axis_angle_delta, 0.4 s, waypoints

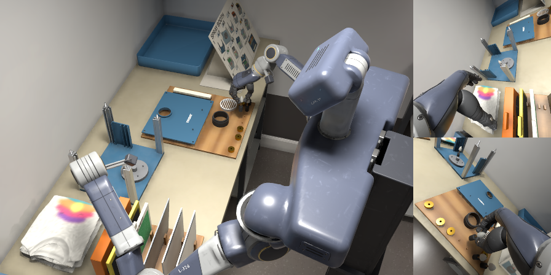R 460 -504 922, 0 0 -100, 89 46 0, 10, tips 15 32 124, 23 56 125, 6 59 125, -10 42 57, -22 41 51. L 571 187 1082, 0 0 -100, -77 63 0, 96, tips 15 12 123, 21 -106 124, 4 -106 125, -13 -107 122, -28 -104 102. Base. Camera -48 700 2055, 34 -61 -72, -88 -48 0

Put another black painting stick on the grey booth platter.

right position: 3.2 8.6 3.0; rotation: 0.28 -0.11 -0.95 0.3; gripper: 0.0; thumb: 0.0 0.8 -0.2; index: 0.0 -0.3 -0.1; middle: 0.0 -0.4 -0.1; ring: -0.1 0.1 -0.1; little: 0.0 0.0 0.0
left position: 0.0 0.0 0.0; rotation: -0.12 -0.10 0.99 0.5
base: 0.0 0.0 0.0
